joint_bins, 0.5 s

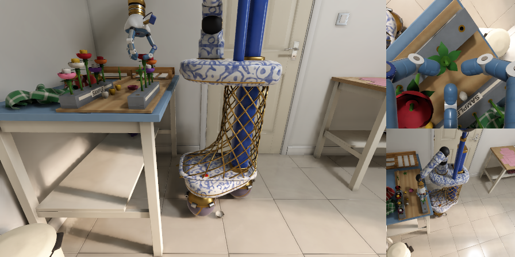R joints -80 32 -47 111 52 47 -16, 365 363 978, -1 28 -96, 94 32 8, 30, tips 0 -23 133, 20 11 133, -20 12 133. Torso joints 573. Base. Camera 167 1120 1015, -1 -92 -39, -100 1 1

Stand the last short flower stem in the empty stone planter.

145 116 105 125 101 153 115 53 128 128 128 128 128 128 128 128 128 128 128 128 128
